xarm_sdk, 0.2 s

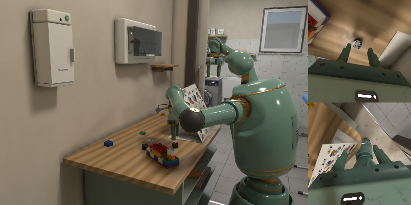R 431 -273 1143, -1 0 -100, -49 -87 0, 77. L 387 333 878, -4 -1 -100, 25 -97 0, 50. Base. Camera -150 1340 1276, 54 -82 -20, -83 -56 2
right.set_servo_cartesian([431.1, -272.8, 1142.6, 179.8, 0.2, -29.5])
right.set_gripper_position(597)
left.set_servo_cartesian([387.2, 332.9, 878.4, -179.8, 2.6, 14.7])
left.set_gripper_position(385)
base.move(0.0, 0.0, 0.0)

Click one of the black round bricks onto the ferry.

right.set_servo_cartesian([430.8, -272.7, 1142.9, 179.8, 0.2, -29.5])
left.set_servo_cartesian([380.9, 337.6, 878.5, -180.0, 0.1, 7.8])
